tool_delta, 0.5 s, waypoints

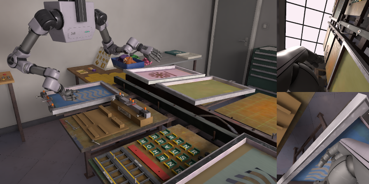R -424 555 1378, 75 14 65, -42 86 29, 16, tips 15 25 124, 22 68 126, 5 44 74, -11 40 66, -27 38 59. L 124 386 1666, 65 74 18, -52 26 81, 96, tips 15 12 123, 26 -105 124, 5 -106 125, -16 -106 122, -40 -102 103. Base. Camera 668, 0 36 93, 100 0 0

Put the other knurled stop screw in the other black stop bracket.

R632443457461514438499t500500500i500500500m500500500r500500500l500500500 L500500500
